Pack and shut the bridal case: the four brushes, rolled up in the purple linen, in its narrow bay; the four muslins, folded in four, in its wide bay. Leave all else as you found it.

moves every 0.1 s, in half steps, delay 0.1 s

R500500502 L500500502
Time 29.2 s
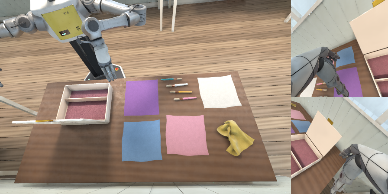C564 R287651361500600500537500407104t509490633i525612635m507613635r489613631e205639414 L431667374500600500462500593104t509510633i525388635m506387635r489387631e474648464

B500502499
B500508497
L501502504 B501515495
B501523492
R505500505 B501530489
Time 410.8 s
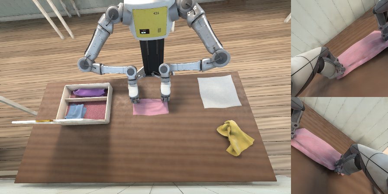C564 R462750364501599483502483401000t517543636i526555636m506555636r489552631e375704419 L512750365500599483498517599000t518453634i527449635m506446636r489448632e598686402

Rt503527489 Lt502479491
Rt503527489 Lt502479491
Rt503527489 Lt502479491
Rt503526490m500492496 L502502502t502480491
R499502504t502519493i497491496m500496497r500503500 L501502504t501487494i496506497m500503497r500497500
R499502508t501510497i498495498m500497498r500502500 L501502506t500495498i498500499m501501498
R499502510t500500499i499503500m500503499r500506500 L501502508t499504500i499494500m501495499r500492500
R499502508t501504498i499501500m500499499r500502500 L501500510t500502501i499494501m501498500r500497500
R501502508t500502498i499504499m500503500r500504500 L499500510t499504501i500490501m500495501r500495500
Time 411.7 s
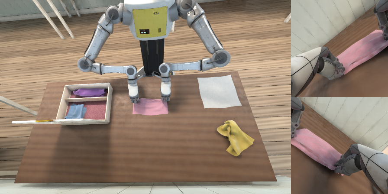C564 R462750365501599483502483401000t517541636i525555636m506556635r489556631e374704420 L512750367501599483498517599000t517456634i526444635m507443635r489442632e598687402

R501498508t501505498m500501500r500501500 L499498508t500502500i499496500m500498501r500498500
R501488506t500501498i500509499m500505500r500504500e499490494 L499488504t499504499i499495499m500495500r500495500
R500478502t500501499i500505498m500502500r500502500e497484490 L500478502t500501500i499501500m500499500r500499500
R500470502t499496499i500506499m500505500r500505500e497484490 L500470502t499504500i500497500m500497500r500497500e501478492
R502466502t499495500i500501500m500503500e500484488 L500466502r500498500e501476490
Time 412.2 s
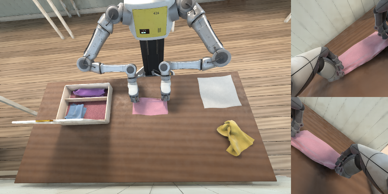C564 R462746366501599483502483401003t517543633i525564634m506560635r489560631e374702418 L512745367500599483498517599005t517460635i525439636m507439635r489439632e598685401

R500468500t499492501i500503501m500506500r500506500 L500468502t499505500i500495500m500494500r500494500e501478492
R500474502t498491501i500505501m500507500r500508500 L500476502t499507500i500492500m500492500r500492500
Rt498490501i500508501m500509500r500510500 L500486502t499509500i500491500m500491500r500491500
Rt499493500m500507500
Ri500503500
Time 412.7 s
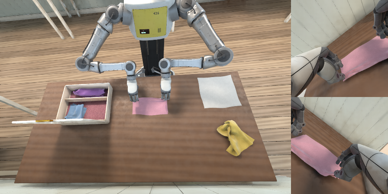C564 R462740366501599483502483401026t515530634i525572636m506571635r489572631e374700417 L512740368500599483498517599026t515470635i525428635m507428635r489428632e599681400

R500500502
hold
R502500500498496500500t500499500 L502500500
R504500501500494502500t500498500i500502500m500501500r500501500 L506500499t500501500i500499500m500499500r500499500
R504500499502488502500 L512498498500502500500
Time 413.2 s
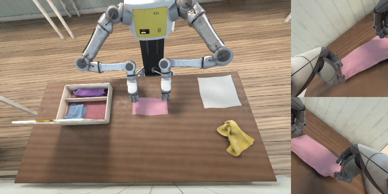C564 R462740366501599483504483402028t515529634i525572635m506573635r489573631e373699417 L512740367500599483498517599028t515471634i525427635m507428635r489427632e599681400

R506498499502482500500i500502500m500502500r500502500 L517494496502504500500r500499500
R508496497502478500500t500498500i500502500m500502500r500502500 L521492495502506500500t500501500i500499500m500499500r500499500
R513496496502474500500m500502500r500502500 L525492493502506500500t500501500i500499500m500499500r500498500
R513496496504470501500t500497500i500502500m500503500r500503500 L527492492504506501500t500502500i500499500m500498500
R513496496504470501500m500502500r500502500 L527492492504506501500i500499500
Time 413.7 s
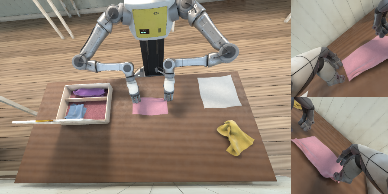C564 R465739365503599486527486405034t514526634i525576635m506576635r489577631e370693416 L518738365500599486503514599031t515473634i525426635m507426636r489425632e607676404

R511496495504470501500t499497500i500503500m500503500r500503500e487462492 L527490494504506501500i500499500r500499500e528470514
R511496495504470503500i500502500e489460490 L525490491504506501500t500501500i500499500m500499500e527470512
R513498494504470503500t499497500i500503500m500503500r500503500e493464489 L526492489502506500500t500502500i500498500m500499500r500498500e526474514
R515498494504470501500t500498500m500501500r500501500 L528492490502506500500r500499500
R515498494502470500500t500497500i500503500m500502500r500503500 L528492490504508499500t500502500i500498500m500498500r500498500
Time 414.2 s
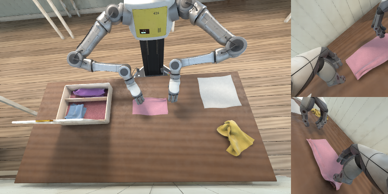C564 R469738363504600491553490416042t514522634i525580635m507580635r489580631e368683413 L525735362499599489509511599035t514475634i525424635m507424636r489423632e614669408

R515500494502470502500r500501500 L526492487504508499500
R515500494504470503500t500497500i500503500m500503500r500503500 L524492485502508500500t500502500i500498500m500498500r500498500
R515500494504470503500i500501500m500502500r500501500 L524494485502508500500t500501500i500499500
R517502494504470503500t500498500i500502500m500503500r500503500 L524496485504508501500t500502500i500498500m500498500r500498500
R517504492502470502500 L524494485504508501500i500499500r500499500
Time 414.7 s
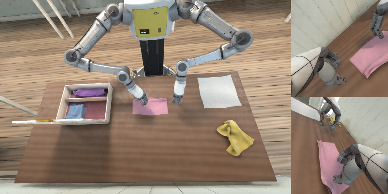C564 R473738361503600495575494434048t513519634i525583635m507583635r489583631e369675408 L532733358499600492517508598040t514477634i525421635m507421636r489420632e620662412

R519504493502470502500t500498500i500502500m500502500r500503500 L523494483502510500500t500502500i500498500m500498500r500498500
R517504494504470503500r500501500 L523494483502510498500r500499500
R517504494504470503500t500497500i500502500m500502500r500502500e524450469 L521496483502510498500t500502500i500498500m500498500r500498500
R517504492502470502500t500498500m500501500r500501500 L521496481502510500500
R519504493501472504500t500498500i500503500m500502500r500502500 L521496481502510500500t500502500i500498500m500498500r500498500
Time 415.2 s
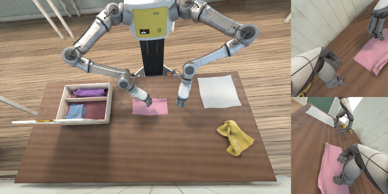C564 R478740359501600498591498459054t513516634i525585635m507586635r489586631e376664400 L538732353499600495527505596045t514479634i525419636m507419636r489418632e623657415

R519506493501472504500i500502500 L523496481502508500500i500499500
R517508492502470502500t500498500i500502500m500502500r500502500 L523496481502508498500t500503500i500498500m499498500r500498500e504474503
R517510492502470502500 L521494481502510498500t500501500i500499500
R517512492502472502500i500501500 L519494482502510500500t500503500i500498500m500498500r500498500
R517516494502472502500t500499500m500501500r500501500 L521496483502508500500t500501500
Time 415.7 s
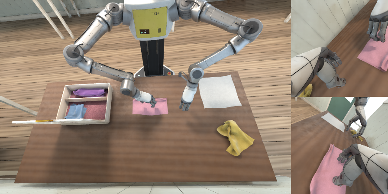C564 R483742356499600499599501486058t513514634i525588635m507588635r489588631e387652392 L544730347499600498535502594049t513482634i525417636m506416636r489416632e625651417

R513518496500476502500 L516496486502508500500t500502500i500498500m500498500r500498500
R508516497500482500500 L514496490502506498500
R506512499500488500500 L509498493502504498500
R504508501500492500500
L502500500
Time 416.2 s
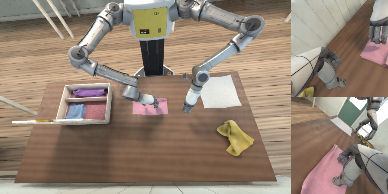C564 R486746355499600499600501502059t513514634i525588635m507588635r489589631e393654389 L547730344500600500540500592053t513483634i525415635m506414636r489414632e625648417

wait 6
L498500502
hold
hold
hold
R500506502
R500510502
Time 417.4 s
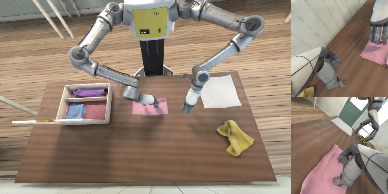C564 R486746355499600499600501502059t513514634i525588635m507588635r489589631e393654389 L547729344500600500540500592053t513483634i525415635m506414636r489414632e625648417

R500516502
R498518502e504506499
R498516502500500500500
R500512502
hold
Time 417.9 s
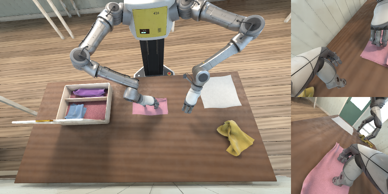C564 R486750355499600500600501502059t513514634i525588635m507588635r489589631e394656388 L547729344500600500540500592053t513483634i525415635m506414636r489414632e625647417

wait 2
R498502502
R498504502
R500506502
R500508502
R499508504
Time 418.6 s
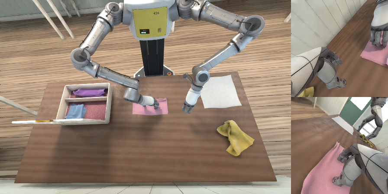C564 R486751355499600500600501502058t513514634i525588635m507588635r489589631e394657388 L547729344500600500540500592053t513483634i525415635m506414636r489414632e625648417

R499508504 L500502502
Ri500501500
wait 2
Rt501504500i500497500m500497500r500497500
Rt501505500i500495500m500496500r500495500
Rm500496500
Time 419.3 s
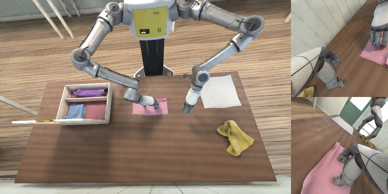C564 R486751355500600499600500502056t513515634i525587635m506587635r489587631e394657389 L547730344500600500540500592053t513483634i525415635m506414636r489414632e625648417

Rt501504500i500495500m500496500r500495500
Rt501504500i500495500m500496500r500495500
Rt501504500m500496500r500495500
R498506502t501504500i500495500m500496500r500495500
Rt501504500m500496500r500495500
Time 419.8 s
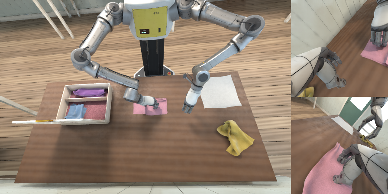C564 R486751355500600500600500502047t513519634i525582635m506582635r489580631e394657389 L547730344500600500540500592053t513483634i525415635m506414636r489414632e625648417

Rt501504500i500496500m500496500r500495500
Rt501504500i500496500m500496500r500495500
Rt501504500i500496500m500496500r500495500
Rt501504500i500496500m500496500r500495500
Rt501504500i500496500m500496500r500495500
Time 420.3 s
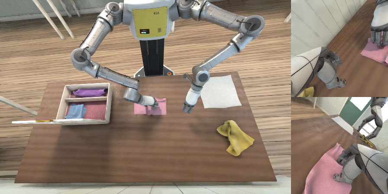C564 R486751355500600500600501502036t514524634i525578635m506576635r489572631e394657388 L547730344500600500540500592053t513483634i525415635m506414636r489414632e625648417

Rt501504500i500496500m500496500r500495500
Rt501504500i500496500m500496500r500495500
Rt501504500i500496500m500496500r500495500
Rt501505500i500496500m500496500r500495500
Rt501505500i500496500m500496500r500495500
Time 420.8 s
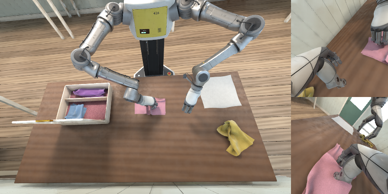C564 R486751355499600500600501502028t515528634i525573635m506570635r489565631e394657388 L547730344500600500540500592053t513483634i525415635m506414636r489414632e625648417

Rt501505500i500496500m500496500r500495500
R497506504t501505500i500495500m500496500r500495500
Rt501506500i500495500m500496500r500495500
Rt501506500i500495500m500495500r500494500
R498506502t501507500i500494500m500495500r500494500
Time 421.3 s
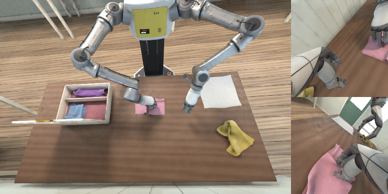C564 R486751355499600500600501502018t516533635i525568636m506566635r489558632e394657388 L547730344500600500540500592053t513483634i525415635m506414636r489414632e625648417

Rt501508499i500494500m500495500
Rt501508499i500494500m500495500
Rt501508499i500494500m500495500
Ri500494500m500495500
Rt501506500i500493500m500494500
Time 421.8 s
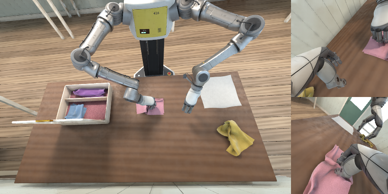C564 R486751355499600500600501502003t517540635i525560636m507558636r489552632e394657388 L547730344500600500540500592053t513483634i525415635m506414636r489414632e625648417

Rt500502499i500492498m500494499
R497506504t501510497i499494498m500496498
Rt502520494i497490496m499494497
Rt503528490i496487495m499492496
Rt503528489i496485494
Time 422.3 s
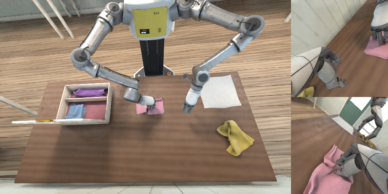C564 R486751355499600499600501502000t517540636i525557636m507556636r489552632e394657388 L547730344500600500540500592053t513483634i525415635m506414636r489414632e625648417

Rt503528489
Rt503528489
Rt503528489
Rt503528489
R500502502t503528489
Rt503528489
R498500502t503527489
R497492504t503527489
R499484504t503527489
R500480502t503527489
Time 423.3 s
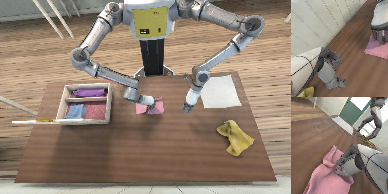C564 R486749356499600500600501502000t517540636i525557636m507556637r489552632e394656389 L547730344500600500540500592053t513483634i525415635m506414636r489414632e625648417

R498480500502500500500t503527489
R498480502t503527489
R500480502t503527489
R502478502t503527489
R500480502t503527489
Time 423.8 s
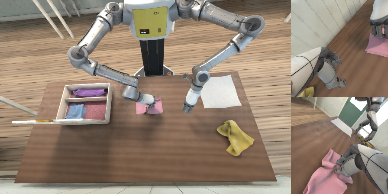C564 R486743355499600501600501502000t517540636i525557636m507556637r489552632e392653389 L547730344500600500540500592053t513483634i525415635m506414636r489414632e625648417

R500482502t503527489
R500486502t503527489
R498492502t503527489
R498496502t503527489
R500498502t503527489
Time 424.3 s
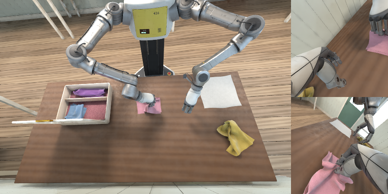C564 R485739356499600501600501502000t517540636i525557636m507556637r489552632e392651389 L547730344500600500540500592053t513483634i525415635m506414636r489414632e625648417

Rt503527489
Rt503527489
Rt503527489
Rt503527489
R500498502t503527489
R500494502t503527489
R498486502t503527489e500490500
R498476500t503527489e498482502
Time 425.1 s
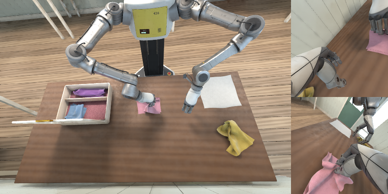C564 R485737355499600501600501502000t517540636i525557636m507556637r489552632e391649390 L547730344500600500540500592053t513483634i525415635m506414636r489414632e625648417

R500466500t503527489e495478503
R500456502t503527489e495476503
R496450499t503527489e491472507
R492448499500500498500t503527489e489472509
R488448498t503527489
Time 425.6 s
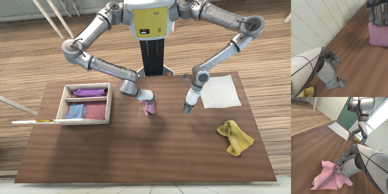C564 R485725355500600500600500502000t517540636i525557636m507556637r489552632e389642391 L547730344500600500540500592053t513483634i525415635m506414636r489414632e625648417

R480452497t503527489
R474456498t503527489
R466458495500500500500t503527489
R460464494t503527489
R456472494t503527489
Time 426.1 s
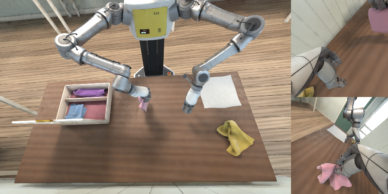C564 R477713353500600500600500502000t517541636i525557636m507556637r489552632e382637396 L547730344500600500540500592053t513483634i525415635m506414636r489414632e625648417

R452476495t503527489e473488520
R450480495t503527489e473490520
R450484495t503527489e473496520
R448488495t503527489e473496522
R446492497t503527489
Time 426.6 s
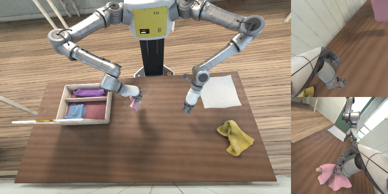C564 R463707352500600500600500502000t517541636i525557636m507556637r489552632e374635403 L547730344500600500540500592053t513483634i525415635m506414636r489414632e625648417

R446498498t503527489
R446500497t503527489
R446500497t503527489
R448502497t503527489
R446502498t503527489e481498520
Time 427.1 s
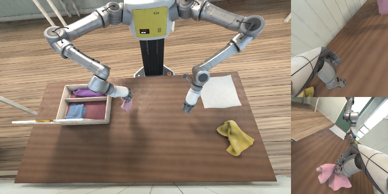C564 R448707350500600500600500502000t517541636i525557636m507556637r489552632e366636409 L547730344500600500540500592053t513483634i525415635m506414636r489414632e625648417

R446500498t503527489
R448500497t503527489
R454500498t503527489
R462502499t503527489
R472500498t503527489
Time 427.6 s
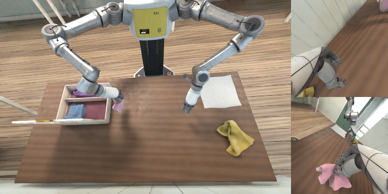C564 R435707349500600500600500502000t517541636i525557636m507556637r489552632e361636414 L547730344500600500540500592053t513483634i525415635m506414636r489414632e625648417

R482500499t503527489
R488502502t503527489
R492502503t503527489
R488502502t503527489
R482504501t503527489
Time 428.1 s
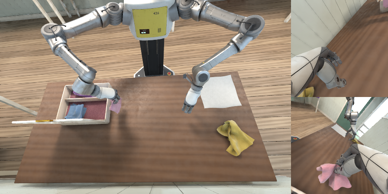C564 R431707349500600500600500502000t517541636i525557636m507556637r489552632e360637416 L547730344500600500540500592053t513483634i525415635m506414636r489414632e625648417

R474506500t503527489
R464506501500500498500t503527489e490500513
R460506500t503527489e490500513
R460506500t503527489e490504513
R458508500500500498500t503527489e490506513
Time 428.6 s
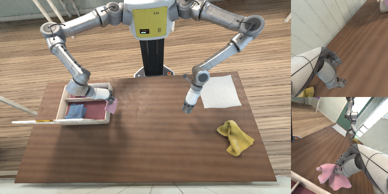C564 R421709349501600500600499502000t517541636i525557636m507556637r489552632e357637419 L547730344500600500540500592053t513483634i525415635m506414636r489414632e625648417

R458508500t503527489
R458508500500500498500t503527489
R459512502500500498500t503527489
R460514500498500498500t503527489
R460516500499500496500t503527489
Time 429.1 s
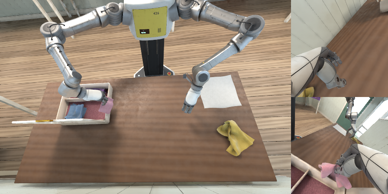C564 R410711349504600500600496502000t517541636i525557636m507556637r489552632e354640423 L547730344500600500540500592053t513483634i525415635m506414636r489414632e625648417

R462520501501500494500t503527489
R464524501501500494500t503527489
R465526501501500494500t503527489
R465528501501500494500t503527489e500512498
R467528502499500494500t503527489
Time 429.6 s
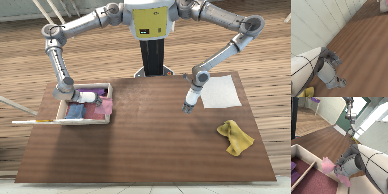C564 R401717348510600500600490502000t517541636i525557636m507556637r489552632e353644424 L547730344500600500540500592053t513483634i525415635m506414636r489414632e625648417

R467530502499500494500t503527489
R469532502501500492500t503527489
R470532500501500492500t503527489
R470532500499500494500t503527489
R471532502499500494500t503527489
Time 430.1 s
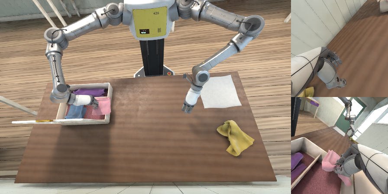C564 R391726348517598500598483502000t517541636i525557636m507556637r489552632e353650424 L547730344500600500540500592053t513483634i525415635m506414636r489414632e625648417

R471534502501500492500t503527489
R472534500501500492500t503527489
R474534500499500492500t503527490
R474534500499500494500t503527490
R474534500499500494500t503527490e509546491
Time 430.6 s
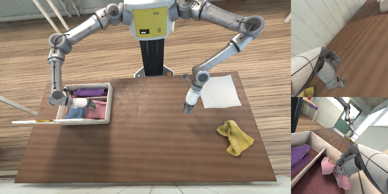C564 R385734348525597500597475502000t517541636i525557636m507556637r489552632e354657422 L547730344500600500540500592053t513483634i525415635m506414636r489414632e625648417

R473534502501500492500t503527489e511556495
R473536502501500492500t503527489
R476536501499500494500t503527489
R478532499499500496500t503527489
R482526501501500496500t503527489
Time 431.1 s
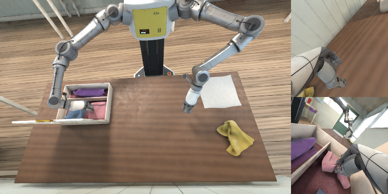C564 R377744348532595500595468503000t517541636i525557636m507556637r489552632e359671418 L547730344500600500540500592053t513483634i525415635m506414636r489414632e625648417

R488518502t503527489
R492512503500500498500t503527489
R495508503t503527489
Rt503527489
Rt503527489
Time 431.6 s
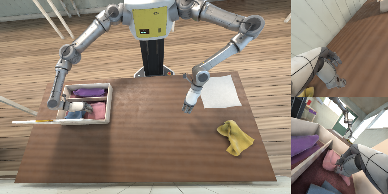C564 R375747348534594501594466502000t517541636i525557636m507556637r489552632e361674416 L547730344500600500540500592053t513483634i525415635m506414636r489414632e625648417

Rt503527490
Rt503527490
R500500500t503524490i497486494m499492495
R498500500t502514495i499493497m500497497r500504500
R496500501t501506498i500498499m500500498r500505500
R496498501t500499499i500504499m500504499r500508500
R494496501t500501499i499501499m500501499r500504500
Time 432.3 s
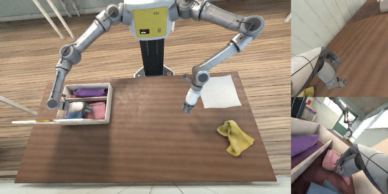C564 R374747348534594501594466502002t517541635i525559636m507559636r489557632e362674416 L547730344500600500540500592053t513483634i525415635m506414636r489414632e625648417

R496496501500502500500t500498499i499504499m500504499r500506500
R498496502t500500499i500501499m500501499r500502500
R497494504t499496500i500504500m500504500r500505500
R500488502500500502500t500497500i500502500r500503500
R502482502499500506500t499494500i500505500m500505500r500506500
